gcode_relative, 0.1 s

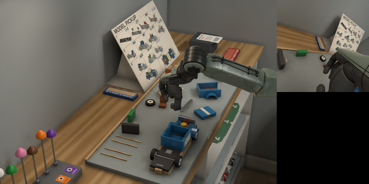R 518 215 108, 0 0 -100, 86 -51 0, 20, tips 22 28 129, 23 82 131, 8 52 90, -13 49 80. Camera -189 1366 937, 51 -70 -50, -81 -59 -2

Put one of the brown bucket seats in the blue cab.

G91 G1 X6.2 Y-7.3 Z-0.6 A-0.1 B-0.1 C-2.9 S12.9
M100 (index) 0.8 -1.5 0.1
